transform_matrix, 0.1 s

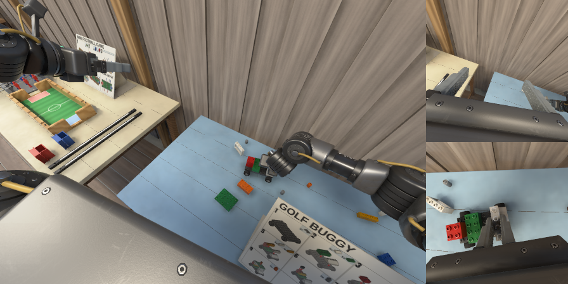R 583 -42 72, 50 4 -86, 7 -100 0, 15. L 425 474 492, 88 -3 -48, -3 -100 2, 110. Base. Camera 119 31 718, 58 25 -77, 40 -92 0
right matrix: 0.863 0.065 0.501 0.583 0.054 -0.998 0.036 -0.042 0.502 -0.004 -0.865 0.072; gripper: 0.015
left matrix: 0.480 -0.026 0.877 0.425 0.009 -0.999 -0.035 0.474 0.877 0.025 -0.480 0.492; gripper: 0.110
base: 0.000 0.000 0.000

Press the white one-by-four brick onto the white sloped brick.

right matrix: 0.865 0.067 0.498 0.584 0.056 -0.998 0.037 -0.042 0.499 -0.004 -0.867 0.068; gripper: 0.000
left matrix: 0.481 -0.026 0.877 0.425 0.009 -0.999 -0.034 0.474 0.877 0.024 -0.480 0.491
